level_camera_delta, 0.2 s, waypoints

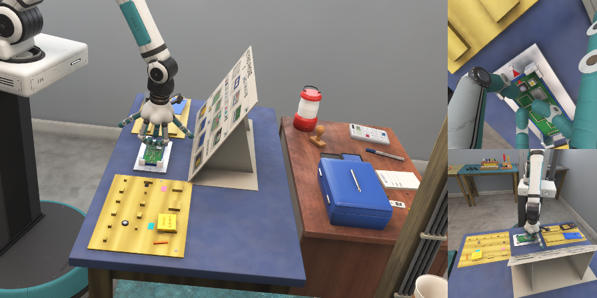R -133 756 1287, -6 99 9, -1 8 -100, 24, tips 0 -20 133, 113 -37 129, 12 17 133, -12 16 132, -113 -37 129. Base. Camera 786, 6 51 86, 99 -12 0

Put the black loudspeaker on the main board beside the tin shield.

R499492483500504500501t500500500i500500500m500500500r500500500l500500500 B500500500
